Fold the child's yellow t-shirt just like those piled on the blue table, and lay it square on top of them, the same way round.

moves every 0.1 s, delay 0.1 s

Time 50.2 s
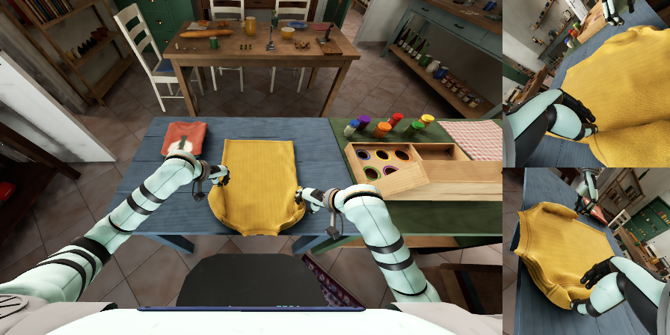C555 R539630301500600500437501577028t513519604i518560605m503560605e591615226 L470632324500600500422500437002t513468605i518453606m503453605e401607261 E500550

R502501499500499501500t500503500i500498500m500498500
R503501501500495501500t500505500i500495500m500496500 L503499498500501500500
R504501504500491500500t500505500m500496500 L505500498
R505502506500488500500t500505500i500495500m500496500 L506501498e504503499
R505504507500486501500t500504500i500495500m500496500 L506502497500501500500
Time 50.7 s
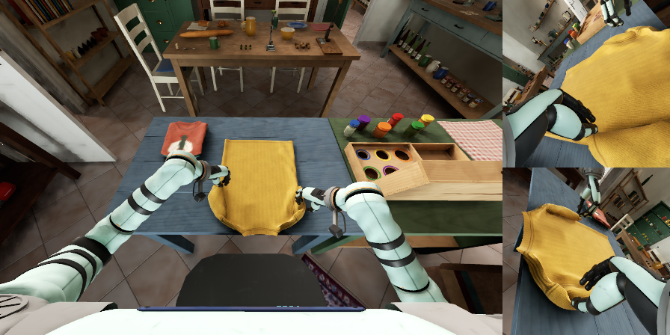C555 R540630302500600500431500572021t513523604i518556605m503557605e594614228 L470632324500600500422500437002t513468605i518453606m503453605e401607262 E500550

R506506507501485501500t500504500i500495500m500496500 L505503497
R505506506501485500500t500504500i500495500m500496500 L505503497501501500500
R504507504500487500500t500504500i500495500m500496500 L504504497501502500500
R503509502500490500500t500504500m500496500e496501514 L503505497500502500500
R502511501500492500500t500503499i500497499m500499500 L503506498500502500500
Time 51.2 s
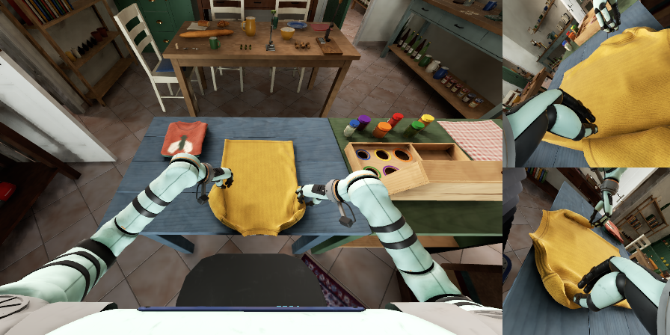C555 R542633306500600500414500551008t513529605i518549605m503551605e598611234 L473634323500600501421500439002t513468605i518453606m503453605e403609260 E500550

R501512500500493500500t501514495i499490496m500496498 L503506498500502500500
R501512500500494500500t500503499i500498499m500499500 L503506498500502500500
R501512499500496500500t501510496i500494498m500496499 L502506498500503500500
R501512499500498500500t502518491i499488494m501494497 L501506498
R501510499t503521489i499486493m501493496 L501505498500502500500
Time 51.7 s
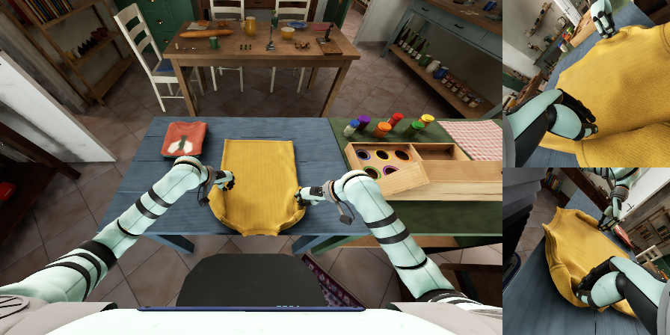C555 R542640307500600500408500540000t513536603i518544604m503547604e597612235 L473638322500600500418500443002t513468605i518453606m503453605e404610259 E500550

R501505499t503517492i500487494m500496498
Rt504512495i502489496m500498500
Ri502490496 L501500499
Rt503510496
Rt501492503i500504501m500503502
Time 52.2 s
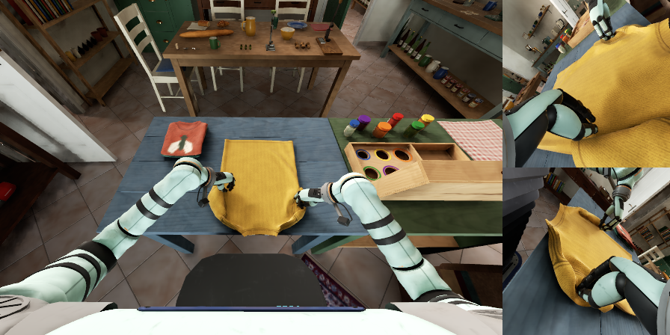C555 R542643307500600500408500539000t512539602i518543604m504544604e596612234 L473640322500600500417500444002t513468605i518453606m503453605e404610259 E500550

R501501499500499500500t501492503i499505501m499504502
R502500498i499505501m499504502 L498499498
R503500498i499504501 L496499499
hold
Rm500502501 L500500499500500501500
